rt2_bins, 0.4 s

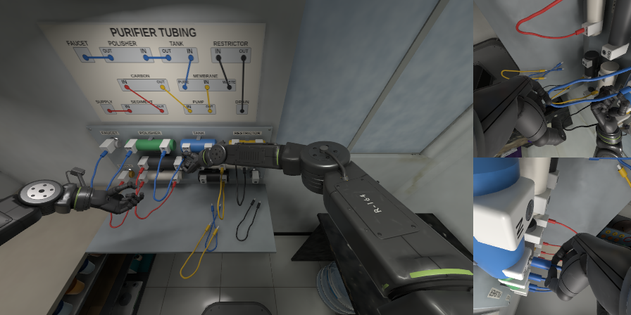R 578 220 322, 42 90 12, -18 21 -96, 0, tips 13 35 88, 16 47 91, 6 38 53, -8 37 47, -19 35 43. L 415 301 333, 39 -92 8, -1 9 100, 14, tips 14 -20 90, 14 -59 91, 5 -36 62, -8 -34 55, -18 -33 50. Base. Head 0 44. Camera 124 3 746, 73 0 -68, 0 -100 0

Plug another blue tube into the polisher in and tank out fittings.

0 123 126 129 114 129 129 255 128 128 128 128 128 128 128 128 128 128 128 128 128 128 128 129 128 128 128 128 128 209 128 128 128 128 128 128 128 128 128 128 128 128 128 128 128 128 128 128 128 128
